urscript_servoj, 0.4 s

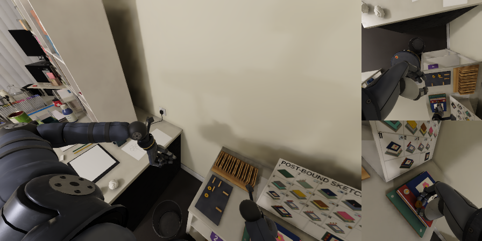R joints 3 13 -33 96 -23 -104 106, 403 -225 60, 0 -1 -100, 21 -98 1, 13, tips 12 31 124, 24 62 126, 6 56 124, -10 41 62, -22 40 56. L joints 30 83 -48 132 83 -59 156, 388 235 305, 33 -81 -49, 19 -45 87, 17, tips 15 -31 125, 24 -62 126, 6 -63 125, -10 -40 66, -21 -39 60. Torso joints 867. Base. Camera 124 41 809, 67 37 -64, 48 -88 0
servoj([0.0554, 0.2315, -0.5688, 1.6795, -0.3959, -1.8191, 1.8495]) # right
rq_move(222) # right
set_thumb([0.012, 0.031, 0.124]) # right
set_index([0.024, 0.062, 0.126]) # right
set_middle([0.006, 0.056, 0.124]) # right
set_ring([-0.010, 0.041, 0.062]) # right
set_little([-0.022, 0.040, 0.056]) # right
servoj([0.5153, 1.4516, -0.8339, 2.2988, 1.4445, -1.0218, 2.7303]) # left
rq_move(211) # left
set_thumb([0.015, -0.031, 0.125]) # left
set_index([0.024, -0.062, 0.126]) # left
set_middle([0.006, -0.063, 0.125]) # left
set_ring([-0.010, -0.040, 0.066]) # left
set_little([-0.021, -0.039, 0.060]) # left
set_torso([0.867])
set_base([0.000, 0.000, 0.0000])

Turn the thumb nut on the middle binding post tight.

servoj([0.0178, 0.4062, -0.6711, 1.8026, -0.3177, -1.5936, 1.6233]) # right
rq_move(196) # right
set_thumb([0.012, 0.026, 0.125]) # right
set_index([0.024, 0.067, 0.126]) # right
set_middle([0.006, 0.063, 0.125]) # right
set_little([-0.021, 0.040, 0.056]) # right
servoj([0.5152, 1.4505, -0.8343, 2.2992, 1.4427, -1.0223, 2.7317]) # left
set_thumb([0.016, -0.032, 0.124]) # left
set_base([0.000, 0.000, -0.0001])
